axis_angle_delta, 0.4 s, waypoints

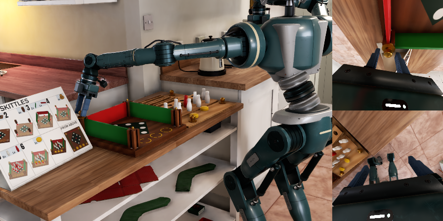R 389 -150 1049, 0 0 -100, 0 -100 0, 110. L 312 819 849, -7 37 -92, -98 -19 0, 43. Base. Camera -1144 1167 1295, 85 -43 -30, -46 -89 -4

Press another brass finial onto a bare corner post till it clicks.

right position: 0.0 0.0 0.0
left position: -0.8 -0.2 2.9; rotation: -0.36 -0.05 0.93 1.3
